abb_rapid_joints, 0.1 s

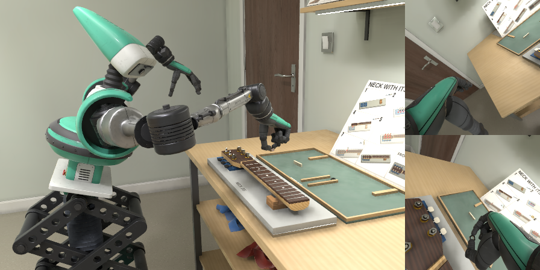R joints 125 70 -98 111 86 -60 19, 575 -237 85, 1 -1 -100, 91 42 1, 3, tips 18 33 107, 18 58 108, 6 44 67, -10 41 59, -22 40 54. L joints 111 75 -46 136 92 -104 58, 403 230 224, 0 0 -100, -100 0 0, 96, tips 15 12 123, 21 -106 124, 4 -106 125, -13 -107 122, -28 -104 102. Torso joints 115. Base. Camera 88 -1277 432, 24 94 -25, 97 -26 -5
T_ROB_R: MoveAbsJ [124.6,70.3,-97.9,111.5,86.2,-59.5,18.6], vmax, fine, tool0;
T_ROB_R: g_MoveTo 2.8;
T_ROB_R: Set_thumb [17.8,33.2,106.6];
T_ROB_R: Set_index [18.4,57.9,108.2];
T_ROB_R: Set_middle [6.5,44.0,66.7];
T_ROB_R: Set_ring [-10.1,41.4,59.3];
T_ROB_R: Set_little [-21.7,40.4,53.9];
T_ROB_L: MoveAbsJ [110.9,75.3,-45.6,136.1,92.4,-103.8,57.8], vmax, fine, tool0;
T_ROB_L: g_MoveTo 96.0;
T_ROB_L: Set_thumb [15.1,12.0,123.1];
T_ROB_L: Set_index [21.1,-105.7,124.2];
T_ROB_L: Set_middle [4.0,-106.2,125.3];
T_ROB_L: Set_ring [-12.5,-106.9,121.5];
T_ROB_L: Set_little [-28.1,-104.4,102.2];
Set_torso [114.6];
Set_base [0.0,0.0,0.0];

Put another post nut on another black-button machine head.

T_ROB_R: MoveAbsJ [127.2,71.3,-98.8,122.7,85.5,-60.4,24.5], vmax, fine, tool0;
T_ROB_R: g_MoveTo 0.0;
T_ROB_R: Set_thumb [17.9,37.1,104.7];
T_ROB_R: Set_index [18.6,52.9,106.2];
T_ROB_R: Set_middle [6.5,44.0,64.6];
T_ROB_R: Set_ring [-10.2,42.3,57.8];
T_ROB_R: Set_little [-21.7,41.4,51.9];
T_ROB_L: MoveAbsJ [111.1,75.2,-45.4,136.0,92.5,-104.1,57.8], vmax, fine, tool0;
Set_torso [113.7];
Set_base [0.1,0.0,0.0];
